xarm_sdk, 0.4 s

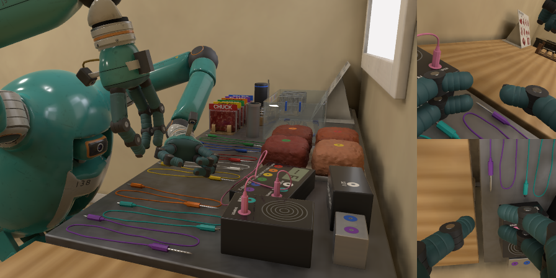R 527 -332 205, 21 7 -98, -5 100 6, 22, tips 0 -20 146, 12 19 147, -12 19 147. L 543 -200 122, 50 -87 -5, -83 -49 26, 23, tips 0 20 130, 12 -20 130, -12 -19 130. Base. Camera 803 -780 346, -34 90 -26, 94 35 -1
right.set_servo_cartesian([526.9, -332.0, 204.7, 176.4, 12.0, -178.2])
right.set_gripper_position(150)
right.move_thumb(0.0, -20.5, 145.7)
right.move_index(11.5, 19.0, 146.5)
right.move_middle(-11.5, 19.0, 146.5)
left.set_servo_cartesian([542.6, -199.7, 121.9, 100.4, -74.8, 19.7])
left.set_gripper_position(154)
left.move_thumb(0.0, 20.4, 129.7)
left.move_index(11.5, -19.7, 130.5)
left.move_middle(-11.5, -19.5, 130.3)
base.move(0.0, 0.0, 0.0)

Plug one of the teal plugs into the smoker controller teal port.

right.set_servo_cartesian([527.0, -331.9, 204.7, 176.4, 12.0, -178.2])
right.set_gripper_position(148)
right.move_thumb(0.0, -20.4, 145.7)
right.move_index(11.5, 18.6, 146.9)
right.move_middle(-11.5, 18.6, 146.9)
left.set_servo_cartesian([518.5, -192.2, 115.1, 105.5, -65.0, -0.3])
left.set_gripper_position(155)
left.move_index(11.5, -20.1, 130.6)
left.move_middle(-11.5, -19.4, 130.4)
base.move(-0.2, 0.1, 0.0)
